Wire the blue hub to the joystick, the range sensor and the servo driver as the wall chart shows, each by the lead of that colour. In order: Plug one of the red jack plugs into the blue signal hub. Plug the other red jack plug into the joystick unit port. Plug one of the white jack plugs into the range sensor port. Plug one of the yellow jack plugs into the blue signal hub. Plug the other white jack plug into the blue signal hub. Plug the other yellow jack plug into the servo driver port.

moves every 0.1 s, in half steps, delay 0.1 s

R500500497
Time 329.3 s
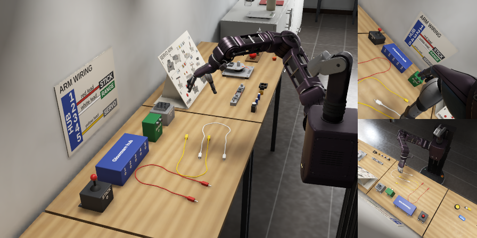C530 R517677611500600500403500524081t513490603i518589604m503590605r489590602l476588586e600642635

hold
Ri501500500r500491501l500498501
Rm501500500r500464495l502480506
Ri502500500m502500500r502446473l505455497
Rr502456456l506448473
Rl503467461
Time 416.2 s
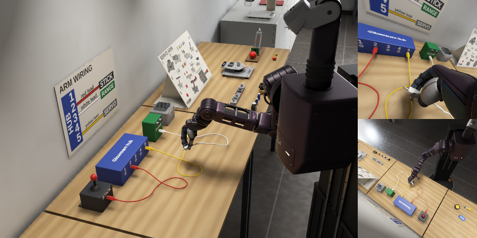C530 R499724587488597478453514587008t512527604i520547606m506549604r492536547l482535543e583690571

R433522479472570491500e375400575
R432524484469572494500e388444527
R434528489468572498500e405480496
R436534494467570501500e420502480
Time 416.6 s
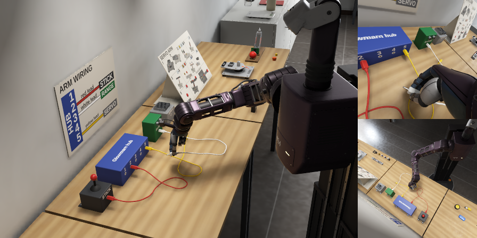C530 R487728583484594469490529595008t512527604i520547606m506549604r492536547l482535543e560670588

R439538497470564504500e429512471
R442536503479546504500e438514470
R448530506489528505500e448510472
R460520508e460506478
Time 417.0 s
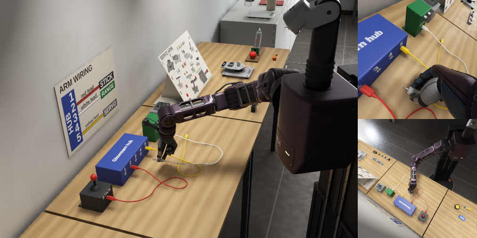C530 R474734582468586462531548582008t512527604i520547606m506549604r492536547l482535543e546671583

R473510506e469500485
R484504504e480496494
Re487494498
hold
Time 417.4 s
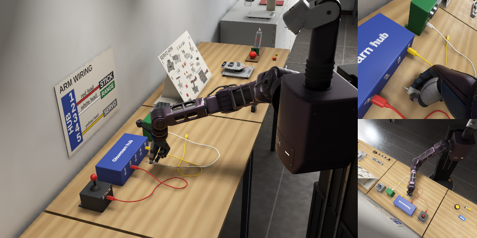C530 R466738584463585461537551577008t512527604i520547606m506549604r492536547l482535543e539672580

R501498499500500500500
R501498499
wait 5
R504498499
hold
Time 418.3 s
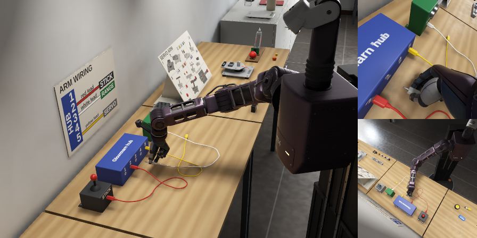C530 R466738584463585461537551577008t512527604i520547606m506549604r492536547l482535543e539671580

hold
hold
R480502508500506500500
R460504516501510501500e454498475
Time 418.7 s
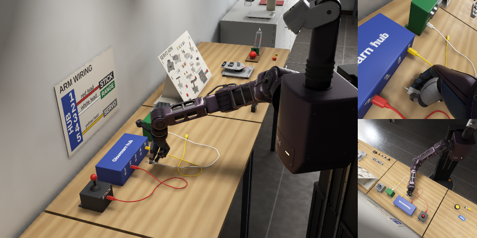C530 R466738584463585461537551577008t512527604i520547606m506549604r492536547l482535543e539671580

R453504514501510501500
R463500513
R477500505
R487498504
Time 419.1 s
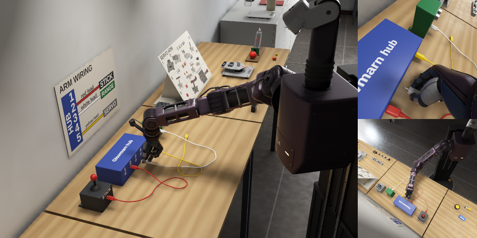C530 R458739587461584464541551575008t512527604i520547606m506549604r492536547l482535543e531671575

R491498503
R493498501t503515495m499495498
R494498500
hold
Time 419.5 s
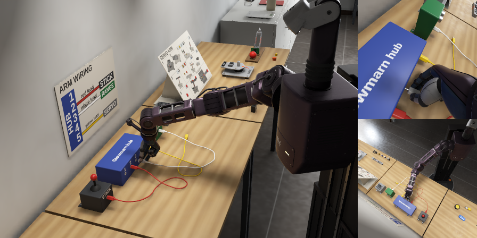C530 R456739588461585464541551576008t511527604i520547606m505549605r492536547l482535543e528671572

hold
hold
R499498496t505525489i498487494m500490495l500500501
Rt507536480i496480490m499483491
R494496497t508538478i495479489m499482490
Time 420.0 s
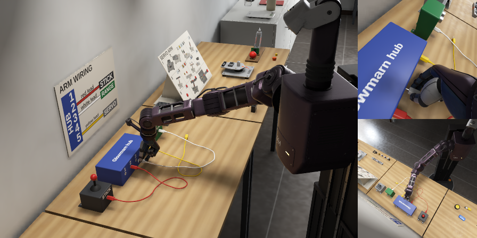C530 R456739588461585464541551576008t511528604i520547606m505550605r492536547l482535543e527671572

R490496498m498481490
R486496497i494478489l500500499
R484496498m498481489
R484496498
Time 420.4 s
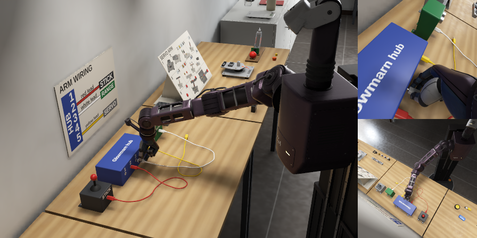C530 R455739588461585464541551576006t511529604i521547606m506549605r492536547l481535543e526670571

R482496498
R479496498
R476496498
R476496498
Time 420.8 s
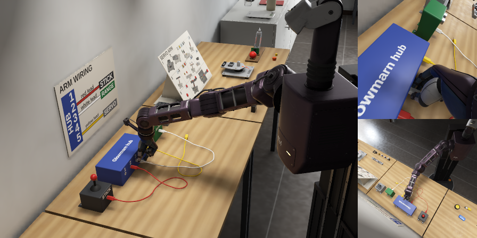C530 R454739589461585464542551575006t510529604i521547606m504550605r492536547l481535542e523670569

R477496497t510537478i494478488
Rt508537477
R480496497
R489498497
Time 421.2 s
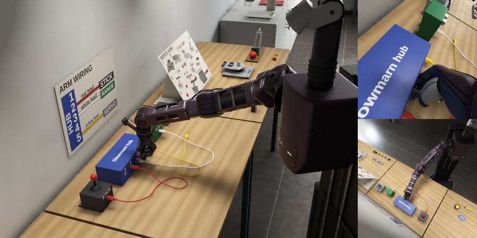C530 R453739589462585464542551575006t509529603i520547606m504549605r492536547l481535542e520669566

R499498496
R506500494
R509500495
hold
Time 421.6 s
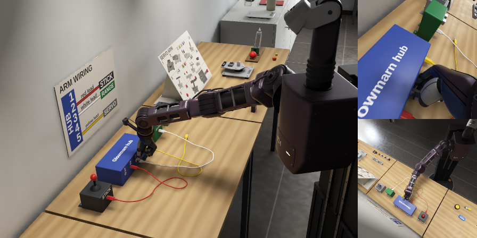C530 R453739589461585464541551576006t510529603i520547606m504549605r492536547l481535542e524670569

R506500494
hold
hold
R500498497t504529486i496483493m500486493
